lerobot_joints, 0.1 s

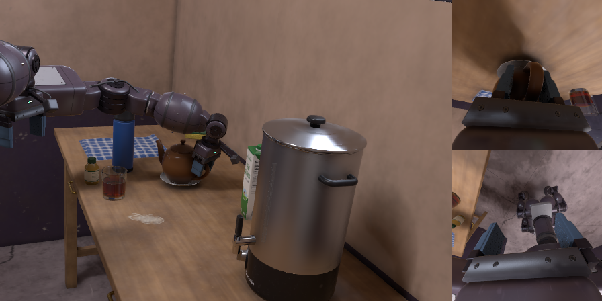R joints 129 36 -69 116 -69 91 -70, 452 83 1108, 0 0 -100, 0 -100 0, 94. L joints 84 77 -74 41 96 -89 -31, 677 685 871, -25 7 -97, -24 -97 -1, 45. Torso joints 141. Camera 1237 -794 1506, -29 90 -33, 93 34 10
{"right_j1.pos": 129.2, "right_j2.pos": 36.0, "right_j3.pos": -69.0, "right_j4.pos": 115.8, "right_j5.pos": -69.4, "right_j6.pos": 90.9, "right_j7.pos": -70.4, "right_grip.pos": 100, "left_j1.pos": 83.6, "left_j2.pos": 77.0, "left_j3.pos": -74.1, "left_j4.pos": 40.5, "left_j5.pos": 95.6, "left_j6.pos": -89.5, "left_j7.pos": -31.0, "left_grip.pos": 48, "t1.pos": 140.9}

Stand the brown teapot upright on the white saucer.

{"right_j1.pos": 129.2, "right_j2.pos": 36.1, "right_j3.pos": -68.9, "right_j4.pos": 115.9, "right_j5.pos": -69.4, "right_j6.pos": 90.9, "right_j7.pos": -70.3, "right_grip.pos": 100, "left_j1.pos": 85.2, "left_j2.pos": 78.4, "left_j3.pos": -73.4, "left_j4.pos": 41.7, "left_j5.pos": 95.2, "left_j6.pos": -91.4, "left_j7.pos": -30.7, "left_grip.pos": 48, "t1.pos": 141.0}
